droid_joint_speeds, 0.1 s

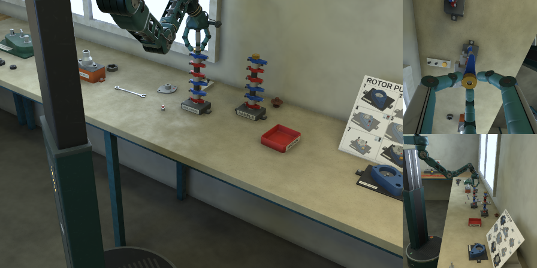R joints -46 43 74 -23 -84 -148, 503 376 280, 0 0 -100, -99 -17 0, 32, tips 0 -25 152, 21 12 152, -21 12 152. Torso joints 813. Base. Camera -299 -1302 1037, 38 76 -53, 90 -43 2

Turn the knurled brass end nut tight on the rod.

[0.09, -0.07, 0.12, 0.57, 0.14, -0.89, 0.78, 0.000, 0.000, 0.000, 0.000, 0.000, 0.000, 0.000, 0.000, 0.000, 0.000, 0.000, 0.000, 0.00]
